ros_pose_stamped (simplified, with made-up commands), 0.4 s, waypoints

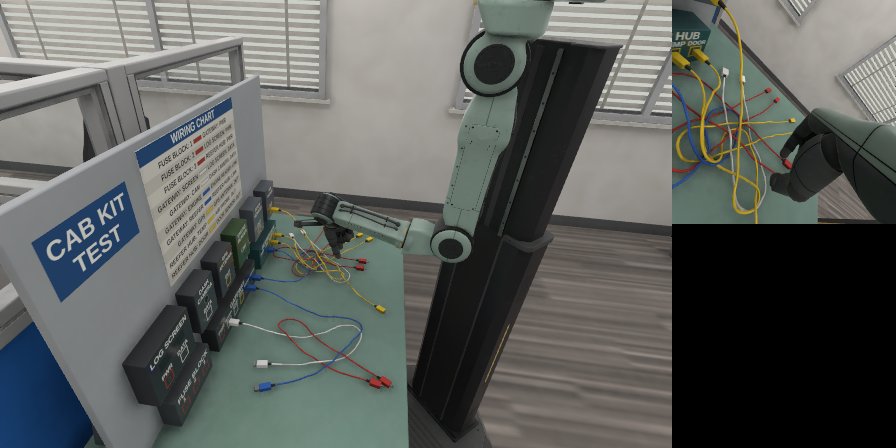R 177 -346 99, -15 11 -98, -69 -72 2, 15, tips 20 32 148, 21 81 150, 8 52 89, -13 48 79. Base. Camera 742 466 816, -47 -70 -53, -84 54 4
pose: {position: {x: 0.1765, y: -0.3461, z: 0.0988}, orientation: {x: -0.923, y: 0.374, z: 0.088, w: 0.023}}
gripper: {position: 0.0154}
thumb: {thumb_x: 0.0196, thumb_y: 0.0320, thumb_z: 0.1483}
index: {index_x: 0.0206, index_y: 0.0807, index_z: 0.1500}
middle: {middle_x: 0.0082, middle_y: 0.0523, middle_z: 0.0895}
ring: {ring_x: -0.0134, ring_y: 0.0483, ring_z: 0.0793}
base: {forward: 0.0000, left: 0.0000, turn_left: 0.000}

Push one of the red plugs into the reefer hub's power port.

pose: {position: {x: 0.0782, y: -0.3501, z: 0.0916}, orientation: {x: -0.884, y: 0.364, z: 0.272, w: 0.112}}
gripper: {position: 0.0152}
thumb: {thumb_x: 0.0196, thumb_y: 0.0322, thumb_z: 0.1483}
index: {index_x: 0.0206, index_y: 0.0801, index_z: 0.1498}
middle: {middle_x: 0.0082, middle_y: 0.0523, middle_z: 0.0896}
